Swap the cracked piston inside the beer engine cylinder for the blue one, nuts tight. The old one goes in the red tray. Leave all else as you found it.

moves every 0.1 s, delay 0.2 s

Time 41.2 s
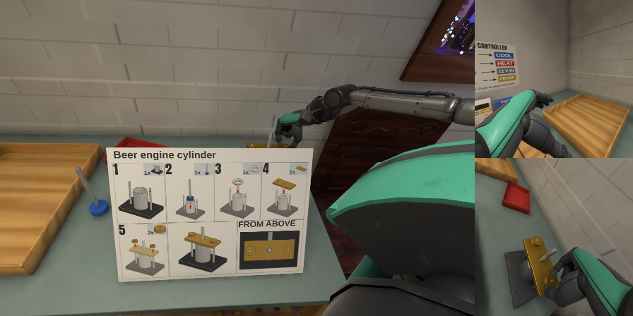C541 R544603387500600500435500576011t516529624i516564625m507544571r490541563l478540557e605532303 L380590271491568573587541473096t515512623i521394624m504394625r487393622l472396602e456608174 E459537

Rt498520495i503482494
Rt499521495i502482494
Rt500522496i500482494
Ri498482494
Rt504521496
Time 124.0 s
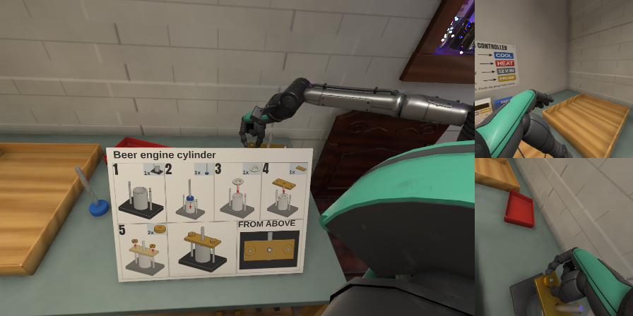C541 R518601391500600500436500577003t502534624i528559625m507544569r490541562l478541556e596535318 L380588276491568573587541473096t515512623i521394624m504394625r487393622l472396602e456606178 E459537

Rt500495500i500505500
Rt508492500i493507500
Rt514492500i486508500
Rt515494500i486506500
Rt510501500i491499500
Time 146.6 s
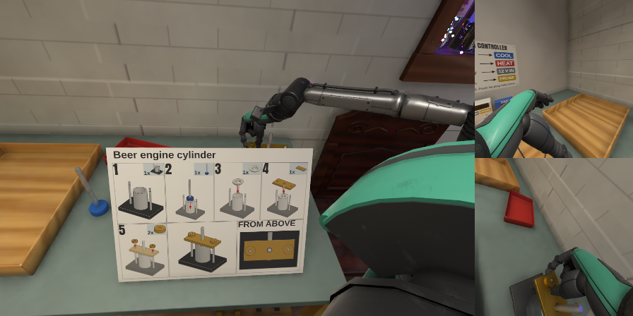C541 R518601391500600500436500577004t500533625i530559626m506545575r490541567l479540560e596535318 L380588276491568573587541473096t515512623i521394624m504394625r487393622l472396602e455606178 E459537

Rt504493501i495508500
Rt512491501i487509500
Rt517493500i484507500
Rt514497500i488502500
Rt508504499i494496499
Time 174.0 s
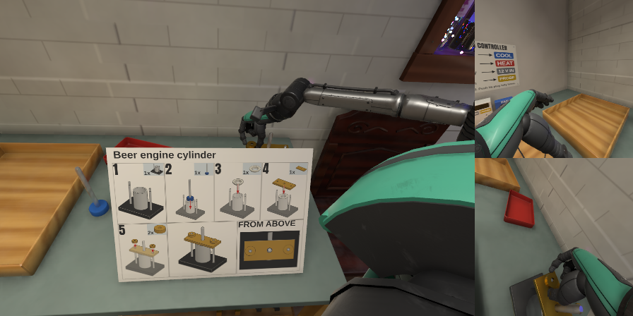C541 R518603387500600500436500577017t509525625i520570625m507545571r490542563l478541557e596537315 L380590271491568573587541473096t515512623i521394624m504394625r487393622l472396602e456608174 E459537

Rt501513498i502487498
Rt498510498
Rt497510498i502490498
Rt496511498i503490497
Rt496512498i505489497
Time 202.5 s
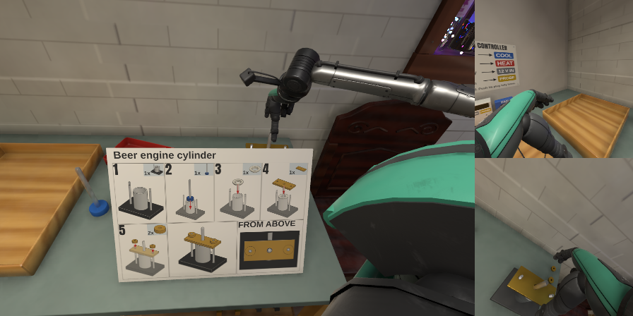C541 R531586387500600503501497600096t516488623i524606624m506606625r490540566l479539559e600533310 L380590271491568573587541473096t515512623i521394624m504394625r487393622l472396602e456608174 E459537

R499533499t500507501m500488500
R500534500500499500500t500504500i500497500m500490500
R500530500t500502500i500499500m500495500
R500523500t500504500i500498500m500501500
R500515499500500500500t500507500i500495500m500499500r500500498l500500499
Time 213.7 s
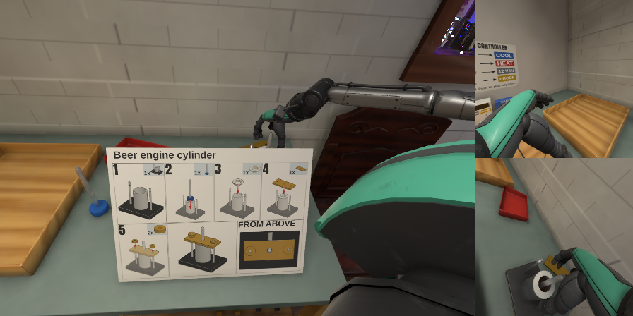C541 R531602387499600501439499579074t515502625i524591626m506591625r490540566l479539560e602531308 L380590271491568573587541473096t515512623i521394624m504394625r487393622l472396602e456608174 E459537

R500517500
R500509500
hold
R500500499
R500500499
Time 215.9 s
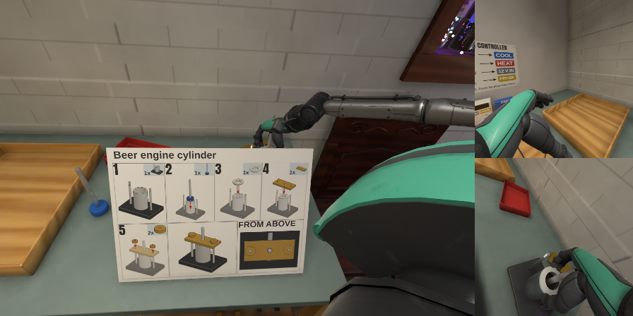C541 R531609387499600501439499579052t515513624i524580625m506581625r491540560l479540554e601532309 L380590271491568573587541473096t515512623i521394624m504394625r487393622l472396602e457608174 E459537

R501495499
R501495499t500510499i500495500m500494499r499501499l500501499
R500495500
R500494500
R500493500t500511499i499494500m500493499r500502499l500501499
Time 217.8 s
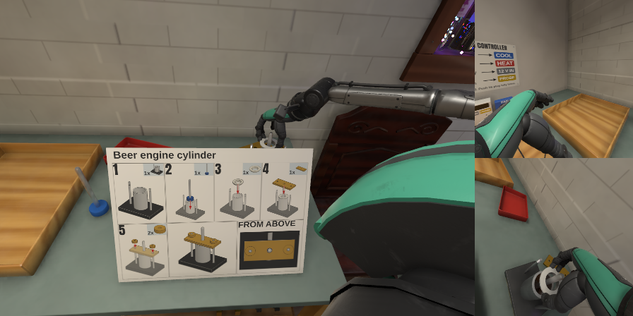C541 R531597387499600501439499579050t516514624i524578626m506579625r490543556l478542551e602530306 L380590271491568573587541473096t515512623i521394624m504394625r487393622l472396602e456608174 E459537

R517470483499497500500e513493478
R528493470500495501500
R534512464500494501500
R534522464499494500500
R531529466499494500500
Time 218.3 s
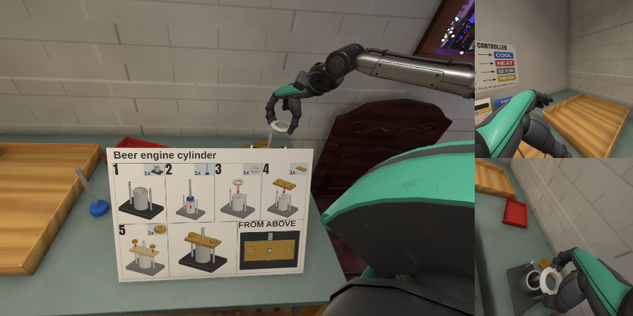C541 R538582380499600501436498577050t516514624i524578626m506579625r490543556l478542551e608526297 L380590271491568573587541473096t515512623i521394624m504394625r487393622l472396602e457608174 E459537

R529533469500495501500
R525538474500496501500t499512499i500495499
R521542478499496500500
R515547483499497500500
R510549489500498500500
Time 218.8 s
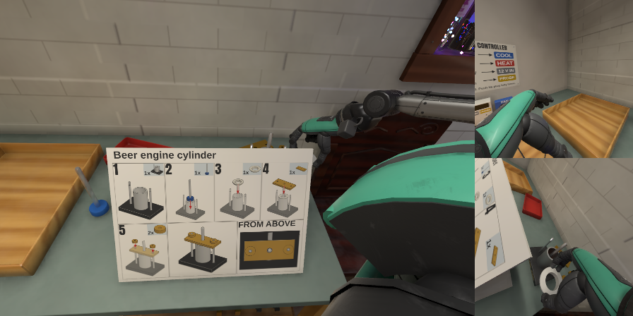C541 R554599362498600502428497570050t515514624i524578625m506579625r490543556l478542551e614522279 L380590271491568573587541473096t515512623i521394624m504394625r487393622l472396602e456608174 E459537

R506546493
R504542495
R502538497
R501534499
R500526500500499500500
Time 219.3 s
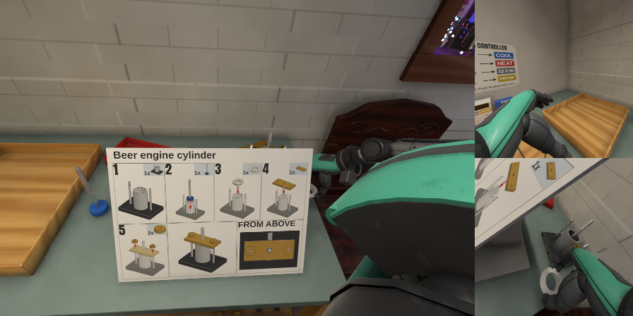C541 R558621358498600501427498568050t514514624i524578625m506579625r490543556l478542551e613527283 L380590271491568573587541473096t515512623i521394624m504394625r487393622l472396602e456608174 E459537

R500518500t502512499
R500509499
R500503499
hold
hold
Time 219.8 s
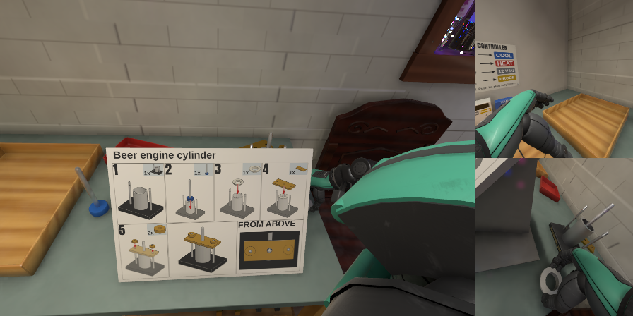C541 R558634358498600501426498567050t515514625i524578625m506579625r490543556l478542551e612532288 L380590271491568573587541473096t515512623i521394624m504394625r487393622l472396602e456608174 E459537

R500501500
R500503500
R500504500
R500505500
R500505500
R500499500
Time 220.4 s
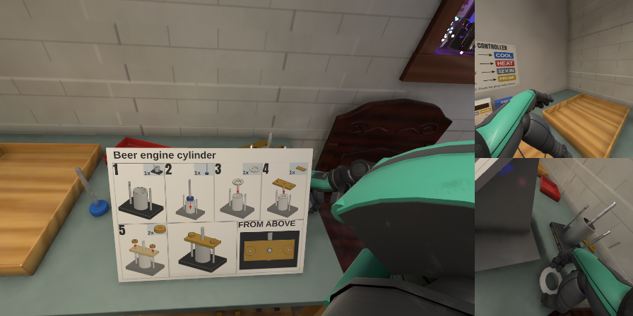C541 R558635358498600501426498567050t515514625i524578625m506579625r490543556l478542551e612533289 L380590271491568573587541473096t515512623i521394624m504394625r487393622l472396602e456608174 E459537

hold
hold
hold
hold
hold
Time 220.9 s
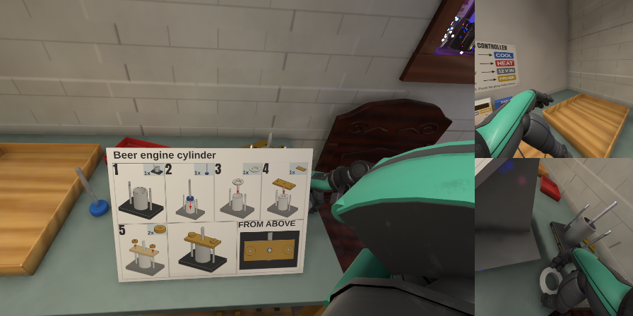C541 R558635358498600501426498567050t516514625i524578625m506579625r490543556l478542551e612533289 L380590271491568573587541473096t515512623i521394624m504394625r487393622l472396602e456608174 E459537

Rt500510499m500495500
Rt500504500i499498500m500498500
R500500500t500499500i500501500m500501500
Rt500499500
Rt500498500i500502500m500502500
Rt500498500i500502500m500502500
Rt500496500i500505500m500505500
Rt500491500i500510500m500509500r500499502l500500503
Ri500510500m500509500r500498506l501498505
Rr500498505l501497505
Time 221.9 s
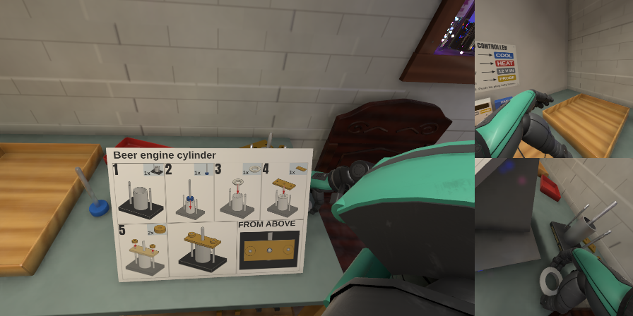C541 R558635358498600501426498567057t515510625i524581625m506583625r490543556l478542551e612533289 L380590271491568573587541473096t515512623i521394624m504394625r487393622l472396602e456608174 E459537

Rr500497505l501498505
Ri499501500r500498503l500500503
Rr500499503l500500502
Rl500500502
hold
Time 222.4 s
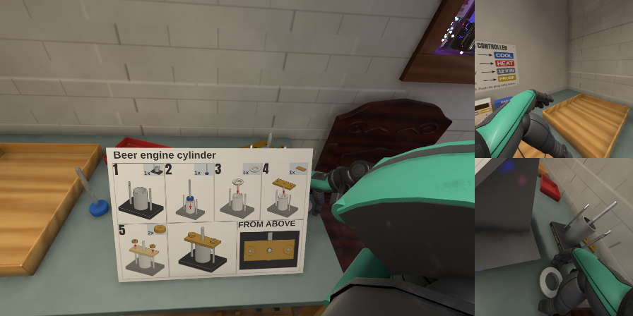C541 R558635358498600501426498567075t515502625i524591625m506591625r490539563l479540558e612533289 L380590271491568573587541473096t515512623i521394624m504394625r487393622l472396602e456608174 E459537

Rr500501501
Rr500501501
Ri500498500m500498500r500501501
R500491500500501500500t500506500i500493500m500493500
R500480500500503500500t500511500i500488500m500488500r500500501
R501466500500505501500i500488500m500488500
R500454500500506501500t500510500i500488500m500488500
R500448500500506501500t500510500i500495500m500495500
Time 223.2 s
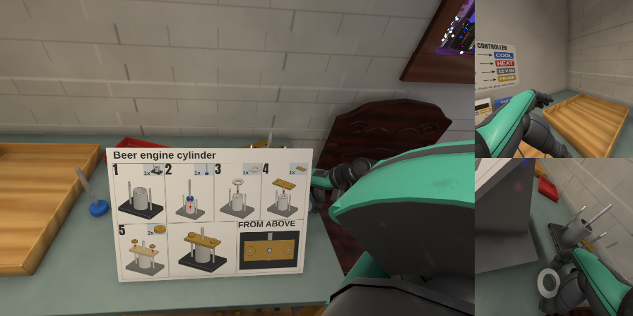C541 R558630358498600501428498569059t515509625i523583625m506583626r490540566l479539560e612528286 L380590271491568573587541473096t515512623i521394624m504394625r487393622l472396602e456608174 E459537

R500447500500506502500t500509500i500495500m500495500
R498447503500509503500t500501500
R495449506500512503500t500499500i500499500m500499500
R492457509499515503500t500501500i500499500m500499500
R489466512499517504500t500507499i500497500m500497499r500500499l500500499
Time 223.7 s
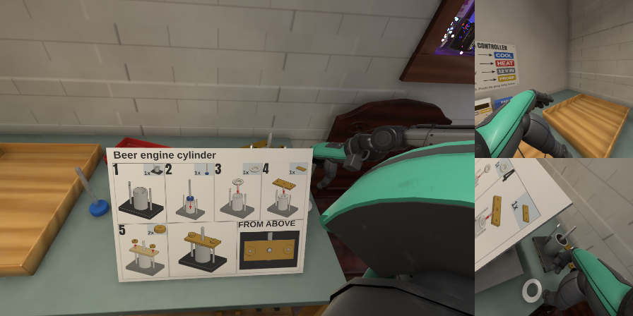C541 R558603362495600502437495577039t515520625i523573625m506574626r490540566l479539560e612516279 L380588276491568573587541473096t515512623i521394624m504394625r487393622l472396602e456606178 E459537

R487475514500517504500t500501500i500499500m500499500r499500500l500499500
R487480515500518504500t500501500
R486484515500518504500
R486486515500518504500
R485487515501518505500r501500500l501500500
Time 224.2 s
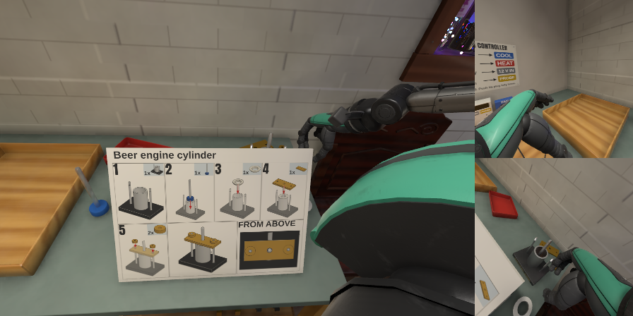C541 R552586368490599504462493592036t515521625i523572625m506572625r490540566l478539560e607503280 L380588276491568573587541473096t515512623i521394624m504394625r487393622l472396602e456606178 E459537

R486488515501518505500
R486488515501518504500
R486488515500517504500
R488490512500514503500
R492493509501510502500
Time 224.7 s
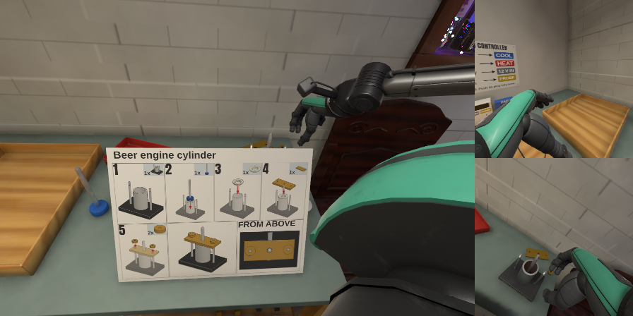C541 R545580376484598508493491599036t515521625i523572625m506572625r490540566l479539560e607506287 L380588276491568573587541473096t515512623i521394624m504394625r487393622l472396602e456606178 E459537

R496496504501506501500
hold
hold
R500500500
hold
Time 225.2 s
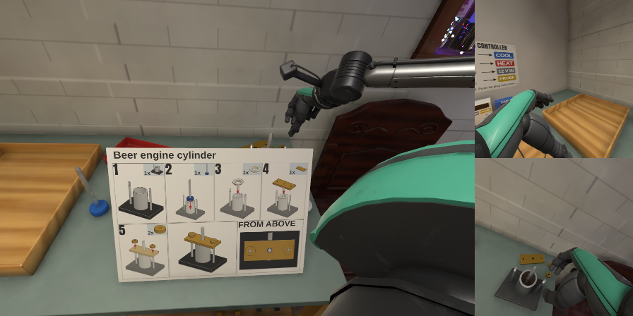C541 R541578376482598511510490599036t515521625i523572625m506572625r491540566l479539560e607511289 L380590271491568573587541473096t515512623i521394624m504394625r487393622l472396602e456608174 E459537

R500501501500501501500
R501502501499503502500e502507501
R502505502498506502500e505514503
R503509502498510503500e505520506
R502511503497513504500e505525508
R499512504497514505500e502528512
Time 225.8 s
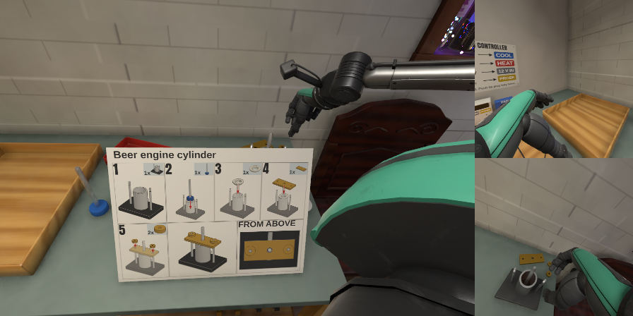C541 R540580375480597511515492599036t515521625i523572625m506572625r491540566l479539560e607516289 L379589269490568573587541473096t515512623i521394624m504394625r487393622l472396602e456608172 E459537

R496512505497516505500e500531515
R493511506498517504500e496530519
R489508506499516503500e493528521
R487504507500515502500e489523523
R487499507501514500500e488518523
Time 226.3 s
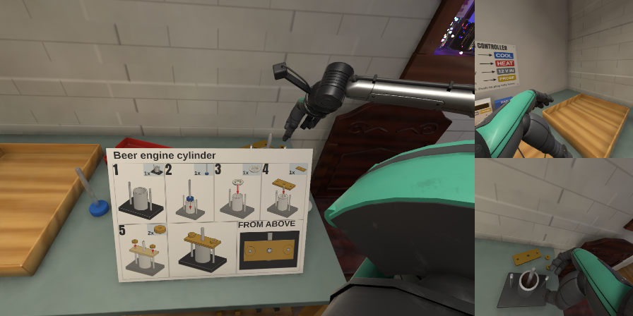C541 R540584383475596512540499591036t515521625i523572625m506572625r491540566l479539560e608527300 L380588276491568573587541473096t515512623i521394624m504394625r487393622l472396602e456606178 E459537

R489496506503513499500e488515521
R490493506504511499500e489509518
R493494505503508499500e491504514
R495494503502505500500e493501509
R498496501501503500500e497501505
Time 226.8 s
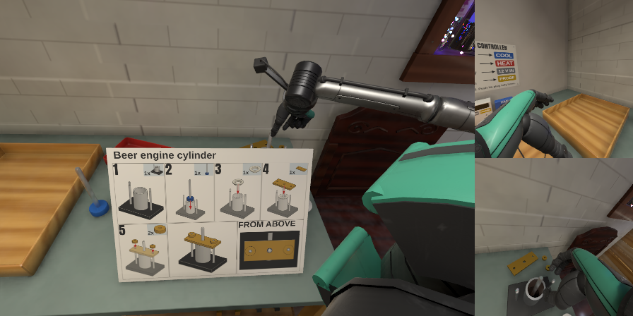C541 R534585383478595522562497578036t515521625i523572625m506572625r491540566l479539560e602538308 L380590271491568573587541473096t515512623i521394624m504394625r487393622l472396602e456608174 E459537

R499499500e498501502
hold
R500500500
hold
R500503501t500501500i500499500m500499500
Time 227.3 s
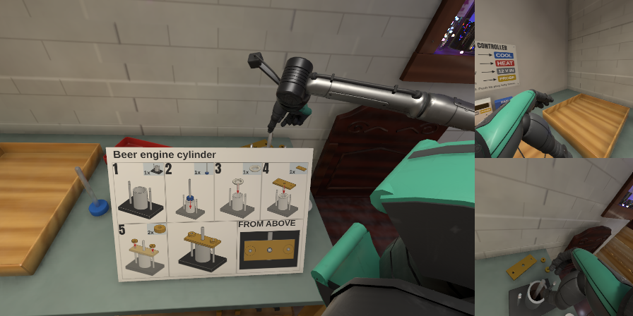C541 R532583382478595523565496576036t515521625i523572625m506572625r491540566l479539560e600538308 L379589269490568573587541473096t515512623i521394624m504394625r487393622l472396602e456608172 E459537

R498510503t500506499i500498499m500497499r500500499l500501499
R497516504t500502500i500498500m500498500r499500500l500501500
R496518505t500502500
R496518504t500505499i500497500m500497499r500501499l500500499
R496516503t500501500i500498500m501498500r500501500l500499500
R498511502t500504499m500498499
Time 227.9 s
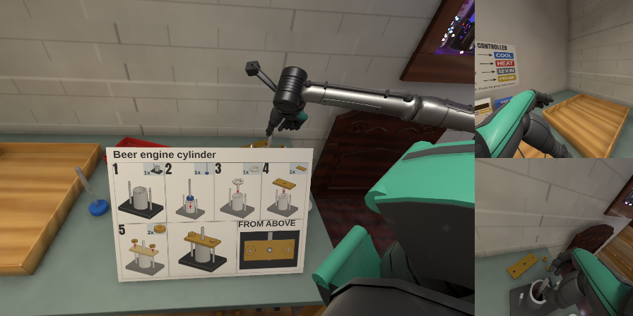C541 R531590384478595523565496576031t515524624i523570625m506570625r490540566l479540559e598538311 L379589269490568573587541473096t515512623i521394624m504394625r487393622l472396602e456608172 E459537

Rt500498500m500500501r500500501l500500501
hold
hold
hold
Rt500501501i500498500m500497500
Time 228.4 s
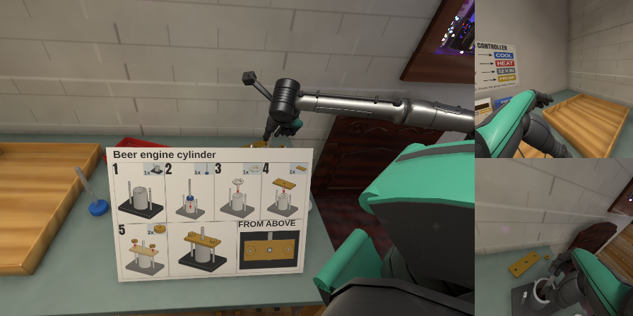C541 R530594385478595523565496576028t515525624i523568625m506568626r490540566l478539560e597538312 L379589269490568573587541473096t515512623i521394624m504394625r487393622l472396602e456608172 E459537

Rt500503501i500496500m500494500
Rt500504500i500496500
Rt500506500i500495500m500494500
R500500500t500505500i500495500m500494500
Rt500504500i500495500m500494500
Rt500505500i500495500m500494500
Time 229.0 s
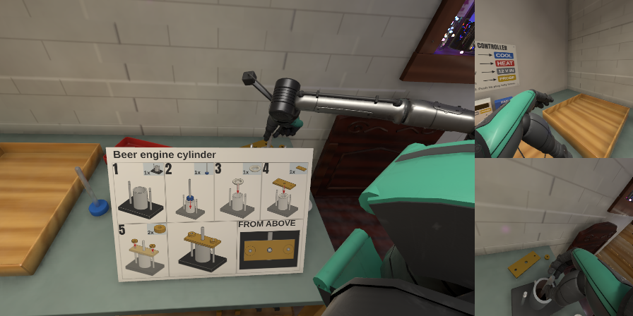C541 R530594385478595523565496576016t515531625i523562625m506560626r490540566l478539560e597538312 L379589269490568573587541473096t515512623i521394624m504394625r487393622l472396602e456608172 E459537

Rt499505500i500495500m500494500
Rt499505500i500495500m500494500
Rt499500500i500495500m500499499
Ri500495500
Rt500505498i500498499m500496498
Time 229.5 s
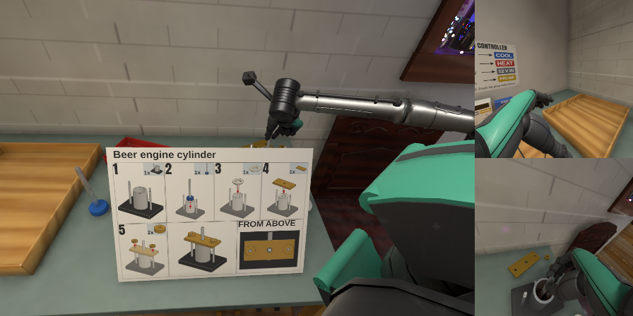C541 R530594385478595523565496576006t515534625i524556626m506555627r490540566l478539560e597538312 L379589269490568573587541473096t515512623i521394624m504394625r487393622l472396602e456608172 E459537

Rt501512497i499497499m500493498r500500498l501500499
Rt502517495i499496498m500491497r500500497l501500497
Rt501515495
Rr500500497l501500497
Rt501514496r500500497l501500497
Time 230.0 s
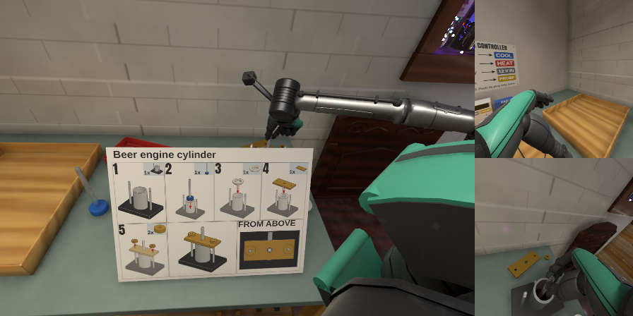C541 R530594385479595523565496576004t516536625i524554626m507555627r490540564l479539557e597538312 L379589269490568573587541473096t515512623i521394624m504394625r487393622l472396602e456608172 E459537

Ri498495498
Rm499490495r500500497l500500498
R500499500r500500497l500500498
R500493500
R500486500r500501497l500501498
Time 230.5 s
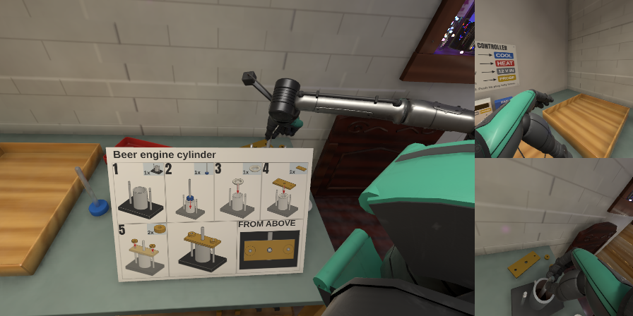C541 R530594385479595523565496576004t515536625i523555626m507555627r490540560l479539554e597538312 L379589269490568573587541473096t515512623i521394624m504394625r487393622l472396602e456608172 E459537

R499472500t501515495m498490495
R499460500t501514495
R499449500t501516495i499494498r499501499l500501499
R499444500t501517494i499493497m499489495
R492445501t502519493i499492497m499488494r499501499l500501499
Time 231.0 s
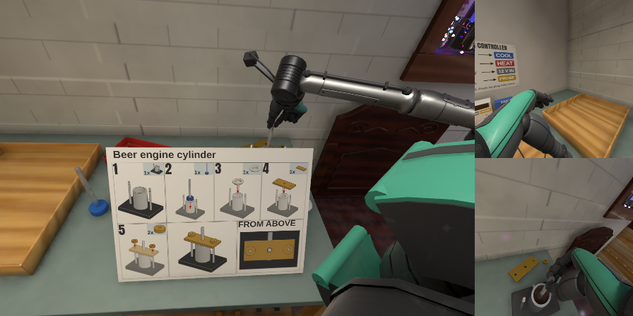C541 R530581385478595523565496576004t515536625i523555626m506555626r490541557l479540552e597537311 L379589269490568573587541473096t515512623i521394624m504394625r487393622l472396602e456608172 E459537

R482451502500499500500r500502499
R466469504
R452488506500498500500e465491531
R443502507e460490531
R442505507501498500500e457490527
